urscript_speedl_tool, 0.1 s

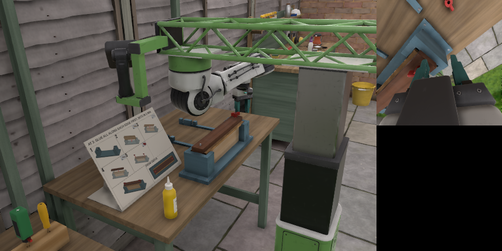R 258 639 1654, 0 100 0, 91 0 43, 50. Base. Camera 800, -2 39 92, 100 4 0

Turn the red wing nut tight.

speedl(in_tool([-0.090, -0.030, -0.001, 0.06, 0.00, -0.58]), a=5)
rq_move(120)
set_base([0.000, 0.000, 0.00])
